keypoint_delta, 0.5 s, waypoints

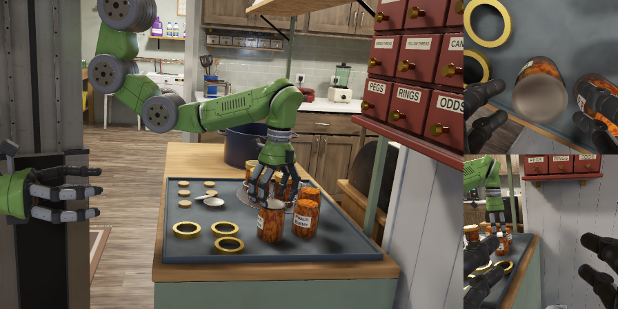R -223 255 630, 96 0 27, 27 0 -96, 81, tips 18 -49 147, 18 48 146, -18 48 146, -18 -49 147. L 130 361 924, 0 100 0, 80 0 60, 71, tips 18 44 146, 18 -44 147, -18 -43 146, -18 43 147. Base. Camera 485, 2 27 96, 100 -7 0

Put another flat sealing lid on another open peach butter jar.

R499500500500499505502500497t500500500i500500500m500500500r500500500 L464477609513499488488499509t500500500i500500500m500500500r500500500 B500500500
